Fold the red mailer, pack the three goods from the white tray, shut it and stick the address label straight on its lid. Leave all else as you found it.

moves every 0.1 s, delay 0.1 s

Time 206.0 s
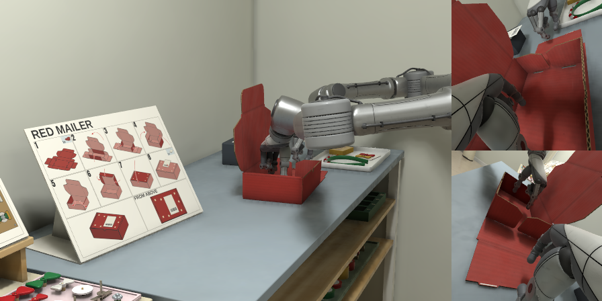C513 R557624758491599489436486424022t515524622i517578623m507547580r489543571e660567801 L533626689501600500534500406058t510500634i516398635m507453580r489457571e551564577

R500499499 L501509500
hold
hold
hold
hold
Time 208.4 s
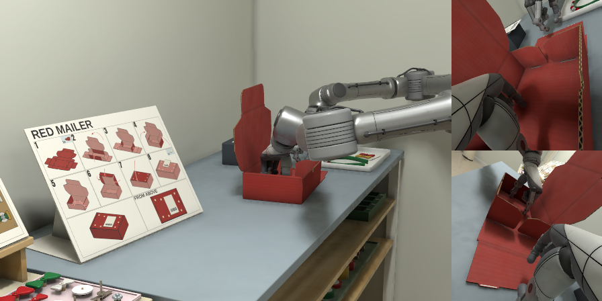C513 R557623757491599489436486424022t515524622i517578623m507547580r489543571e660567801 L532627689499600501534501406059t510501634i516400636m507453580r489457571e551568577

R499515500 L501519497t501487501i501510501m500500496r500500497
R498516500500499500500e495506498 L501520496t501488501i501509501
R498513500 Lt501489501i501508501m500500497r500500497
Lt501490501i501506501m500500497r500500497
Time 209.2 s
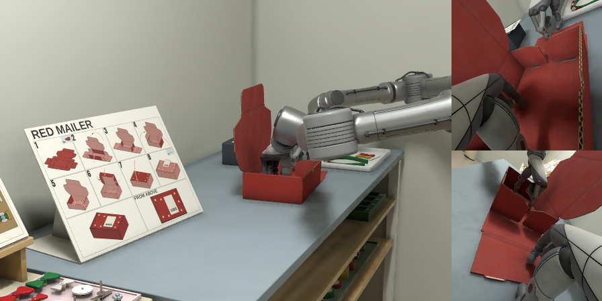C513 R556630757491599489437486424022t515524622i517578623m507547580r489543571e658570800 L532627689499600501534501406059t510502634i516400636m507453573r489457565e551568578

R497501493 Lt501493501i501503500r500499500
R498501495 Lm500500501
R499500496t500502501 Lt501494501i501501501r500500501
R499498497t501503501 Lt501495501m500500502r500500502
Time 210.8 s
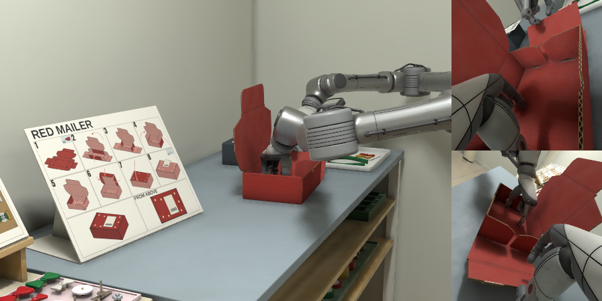C513 R553611749491599489437486424021t515525622i517578623m507547580r489543571e654562800 L532627689499600501534501406059t510502633i515401636m507453575r489456567e551568577

R490477475e484490496 Lt500490501i501505501m500500497
R489478473 Lt501492501i501504501m500500497r500500497
R489481472t501502500 Lt501494501i501502501
R489484471 Lm500500501r500500501
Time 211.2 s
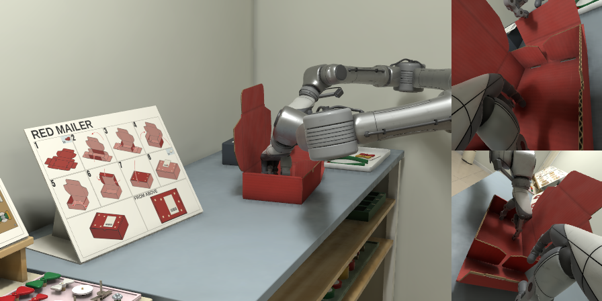C513 R550602739491599489437486424018t516528621i517578623m507547580r489543571e647559798 L532627689499600501534501406059t510501633i516400636m507453572r489456564e551568577

R489487471t500500501 Lt500496501i500501500m500500502r500500502
R489491470t500499501 Lm500500503r500500503
R489494470t500499501
R488496469t500499500 Li501500500m500500502r500500502
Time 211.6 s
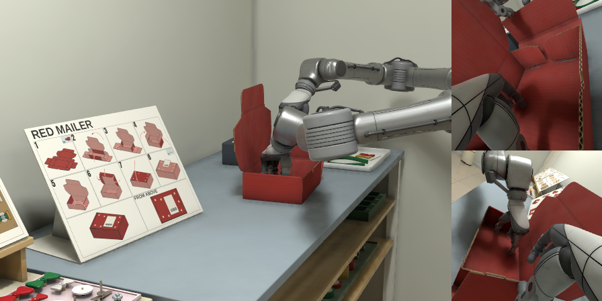C513 R546597727491599489437486424019t516527622i517578623m507547580r489543571e639559795 L532627689499600501534501406059t510502634i515400636m507453575r489456566e551568578

R490498475t500499500 Lm500500502
R495500487t500499500 Lt500496500
Rt500499500 Lt500497500r500501501
Rt500499500 Lm500500501
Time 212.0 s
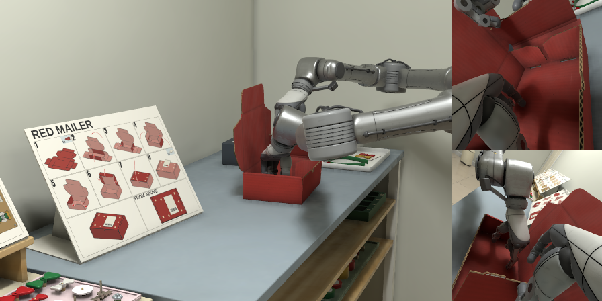C513 R543596719491599489437486424021t515525622i517578623m507547580r489543571e634560792 L532627689499600501534501406059t510502633i516400635m507453577r489456568e551568578

Li500499501r500500501
Rt500499500 Lm500500501r500500501
Lm500500501
R498502500
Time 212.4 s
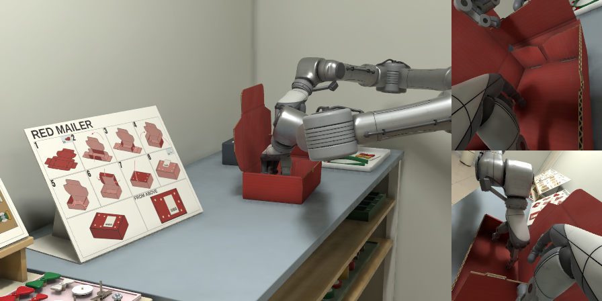C513 R543596719491599489437486424023t515523622i517578623m507547580r489543571e634560792 L532627689499600501534501406059t510501633i516400636m507453578r489456569e551568577

R498502501 Lt500495501i501502500
Lt500494501i501503500m500500498r500500499
R499501500 Lt500493501m500500497r500499497
Rt500501500 Lt501494501i501502500m500500497
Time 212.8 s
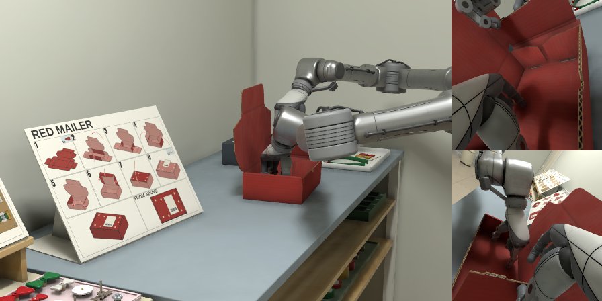C513 R543596719491599489437486424023t515523622i517578623m507547580r489543571e634560792 L532627689499600501534501406059t510502633i516400636m507453577r489456568e551568577

R499500500 Lt500495501i500501500
R505494514497499502500t500502500 Lt500496501
R512487532494497505500t500502501 Li500500501m500500501r500501501
R518490547493493505500 Lm500500502r500501502
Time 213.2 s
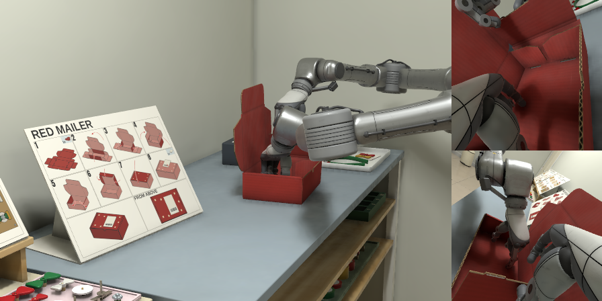C513 R544595723489598486438482424023t515523622i517578623m507547580r489543571e640560795 L532627689499600501534501406059t510502633i516400635m507453575r489455567e551568578

R520499552494490504500 L501520497i501500500
R521509551496488502500e530505510 Li501501500m500500502
R521514550496488501500t500499499e524506507 Lt500491501i501505500m500500499
R520520548497487501500 Lt501491501m500500497r500499497
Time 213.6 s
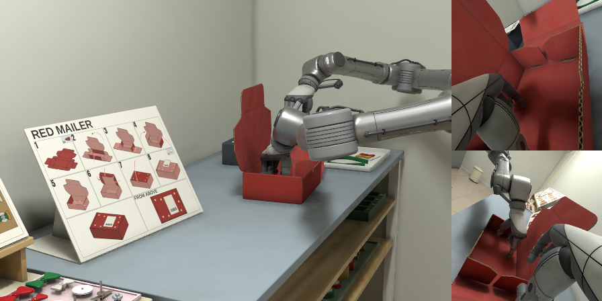C513 R552595743485596477450473417021t515525623i517578623m507547580r489543571e654561800 L532627689499600501534501406059t510502634i516400636m507453577r489456568e551568578

R519525546497487500500 Lt501493501i501503501
R515534535498489500500 Lt501494501i501502501
R510541523499493500500 Lt501495501i501501501
R503540505496496501500 Li501500500m500500501r500500501
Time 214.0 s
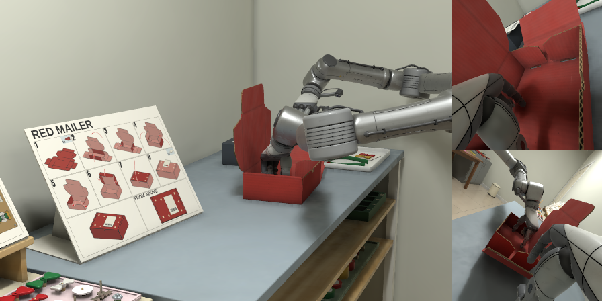C513 R559606760487595471465469412022t515524622i517578623m507547580r489543571e657569800 L532627689499600501534501406059t510502633i516400636m507453574r489455566e551568577

R497533491492498502500 Lr500500502
R492521480489499503500e495524493 Li501501500
R490511474487500504500e494522493 Lm500500501
R489498471490500504500i500500501e492515494 Li501500500
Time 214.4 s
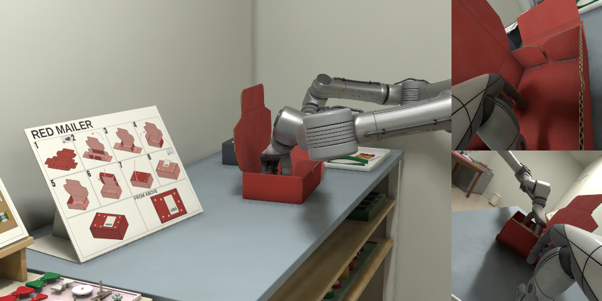C513 R558617755485590459468457416022t515524622i517578623m507547580r489543571e656579798 L532627690499600501534501406059t510502633i516401635m507453575r489456567e551568578

R489489470e492505496 Lt500496500m500500501
R488483469e489498497 Li500499500m500500501r500501501
R488485467e487497497 Lm500500502
R488488466499500500500i499500500e486498496 Lr500501502
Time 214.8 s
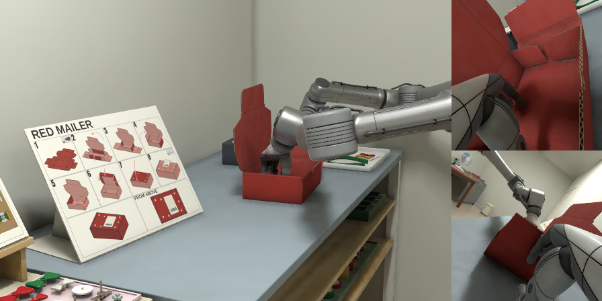C513 R553612741483587454470451419022t515524622i517577624m507547580r489543571e651580796 L532627689499600501534501406059t510502633i516400635m507453577r489456568e551568578

R488491466
R488496468i499501500 Lm500500501
R488501470 Lt500497501
R490509475
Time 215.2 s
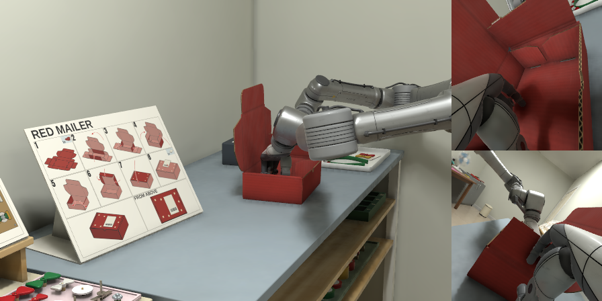C513 R549610729483586453470450419022t515524622i517576624m507547580r489543571e645580794 L532627689499600501534501406059t510502633i515400635m507453578r489457570e551568578

R491515478501500500500i499503500
R494515484506500498500i499506501
R496511490513501495500i499507502e485481499
R498506495518501494500i499504502 Lr500500501
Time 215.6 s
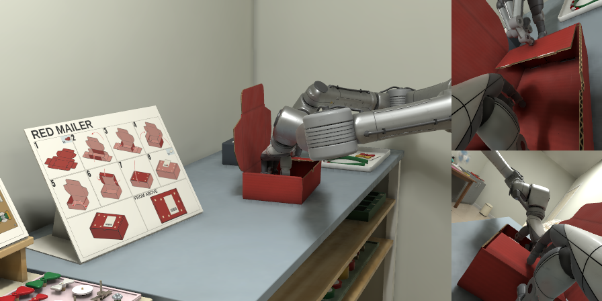C513 R546615722486591460468458415023t515524622i517578623m507547580r489543571e640579792 L532627690499600501534501406060t510502633i515400635m507453578r489457570e551568578

R499504497519500493500
R499505497519500493500 Lm500500501
R498505497519500493500
R498506497519500493500i500499500
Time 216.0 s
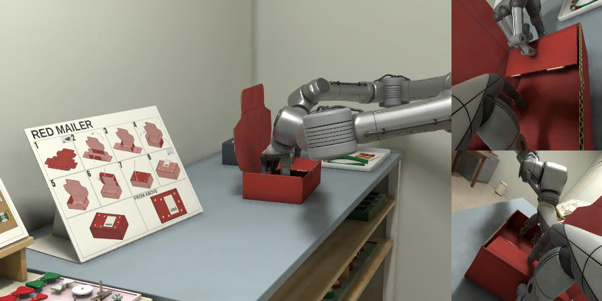C513 R546617721493598482465481408024t515524622i517580624m507547580r489543571e633569790 L532627689499600501534501406059t510502634i515400635m507453579r489457570e551568578

R499506498519500493500
R499507499519500493500i500498500
R499507499519500493500i500498501
R499509498519499493500i500498501
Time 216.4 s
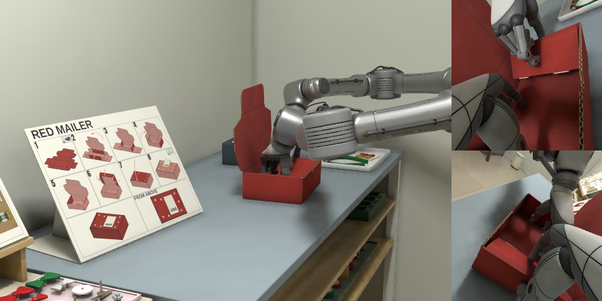C513 R546619722503600508465509407023t515524622i517579623m507547580r489543571e624562786 L532627689499600501534501406059t510502634i515400635m507453579r489457570e551568578

R500511499519498493500i500498501e476487483
R501512499519498493500i500498500
R501511499518498494500
R501508499512498496500
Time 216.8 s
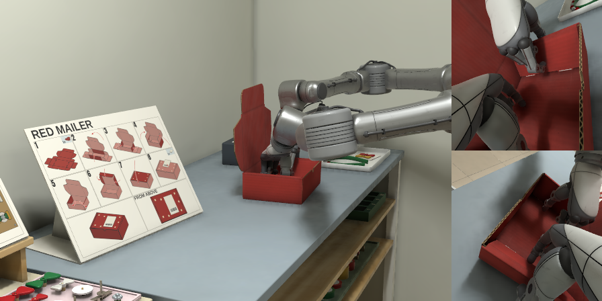C513 R547623722513592537470539413022t515524622i517578624m507547580r489543571e615558778 L532627689499600501534501406059t510502634i515400635m507453579r489457570e551568578

hold
hold
R500501501501500500500
hold
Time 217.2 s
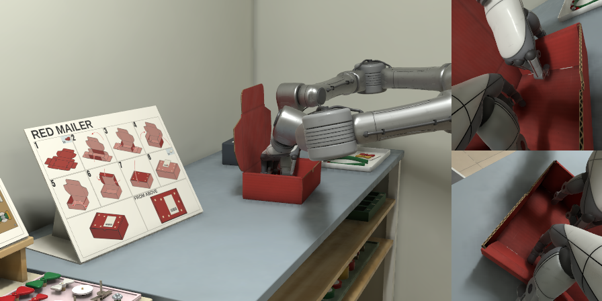C513 R547624723514590541471543415022t515524622i517578624m507547580r489543571e613558777 L532627689499600501534501406059t510502634i515400635m507453579r489457570e551568578

Ri500499499
Rt500501500i500498499
R500500501t501504500i500499499
R500499502
R501499503t501505500i500499500
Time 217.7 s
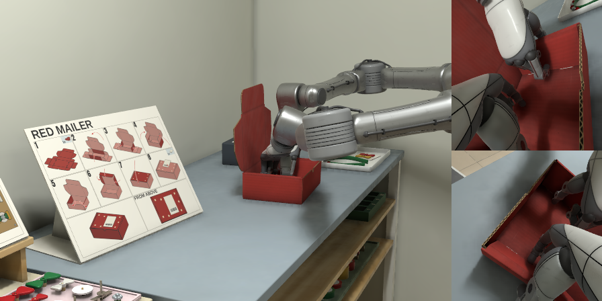C513 R547624723514590542471544415021t516526622i517578623m507547580r489543571e613558777 L532627689499600501534501406059t510502634i515400635m507453579r489457570e551568578

R501499504t501504500i500499500
R501499504t501504500i500499500
R501499504t501504500i500499499
Rt500504500i500499499
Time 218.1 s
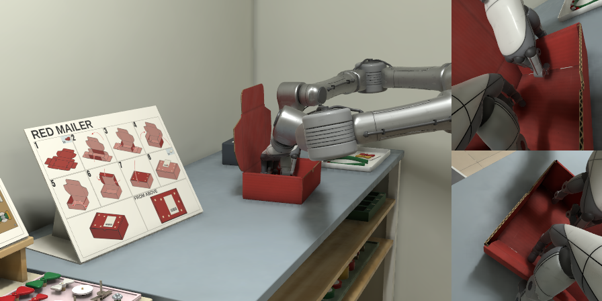C513 R548623724514590542471544415017t516531622i516581624m507548581r489543571e614557778 L532627689499600500534501406059t510501634i515400635m507453579r489457570e551568578

R500500503t500504500
R500500503t501504500
Rt500499500
Rt500506498i501492498m500499498r500500499
Rt501515495i503483495m500500497r500500497
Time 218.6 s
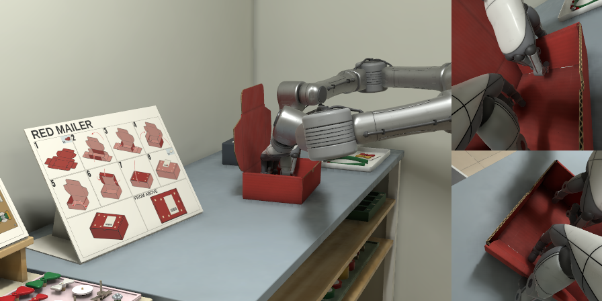C513 R548623724514590542471544415013t517535622i517580623m506548580r489543571e614557778 L532627689499600500534501406059t510501634i516400635m507453579r489457570e551568578

R500500503t501516494i503482494
Rt501516494i503481494m500500497r500500497
Rt501516494i503480494m500500497r500500497
Rt501517494i503481494m500500497r500500497
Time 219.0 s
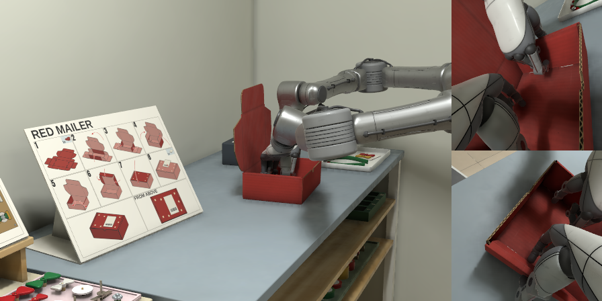C513 R548623725514590541471544415008t518538621i517576622m506549577r489543567e614557778 L532627689499600501534501406059t510502634i516400635m507453579r489457570e551568578

Rt501518493i503482494m500500497r500500497
Rt502520492i503483494m500500497r500501497
Rt502521492i503483494m500500497
Rt502522491i503484494m500500497r500501497
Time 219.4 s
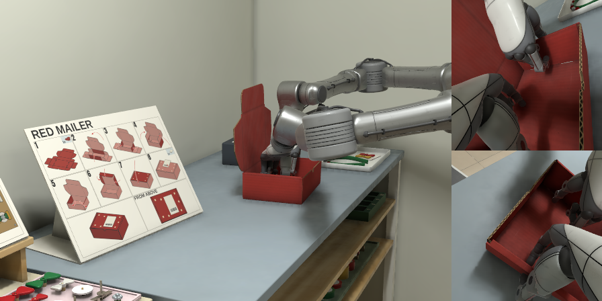C513 R548623725514590542471544415000t518541621i519565620m506550574r489545564e614557778 L532627689499600501534501406059t510502634i515400635m507453579r489457570e551568578

Rt502522491i502487495m500500497r500501497
Rt502523490i502485494 L501518497
R500503500t503523489 L501502497
R500505500t503523489i503485493m500499498 L501480497
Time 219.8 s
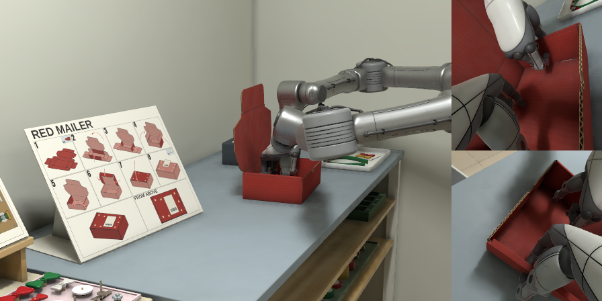C513 R548623725514590541471544415000t518541622i519565620m507550572r489546561e614557778 L533627689500600500534500406058t510500634i515398635m507453579r489457570e551567578

R500507500t503524489m500499498 L501459498
R501508500t503524489m500499498 L502447499501498500500t500501499i501499500m500500501r500500501
R501509499t503524489 L510455499502494501500
Rt503524489i502487495 L518468498503488503500t500501500e501490493
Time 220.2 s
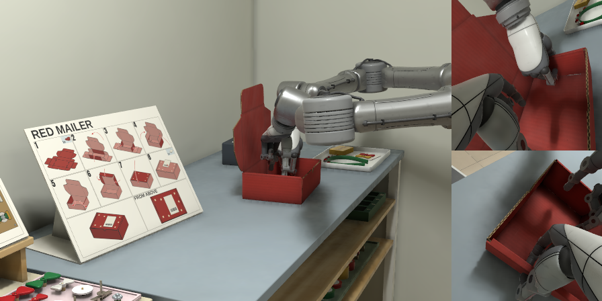C513 R548623725513590541471543415000t518540621i520563619m507550570r489546561e615557779 L535608688499600502540503408058t510500633i516398635m507453580r489457571e551558575

Rt503524490i502487495m500499498 L528480496505482504500e501501496
Rt503524490 L534488496506478505500e501514499
Rt503524490 L538492496507476505500e500522509
Rt503524489 L539493497507476505500e498521517
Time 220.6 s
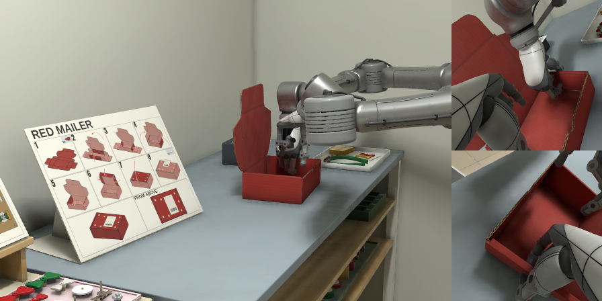C513 R547623725513590541471543415000t518540622i520563619m507550569r489546561e614557778 L546603687491599509562513423058t510500634i517398635m507453580r489457571e551561575

Rt503524489 L539495502507478505500
Rt503525489 L538496508505480505500
Rt503525489 L534499521503486503500
Rt503525489 L530503533501493502500
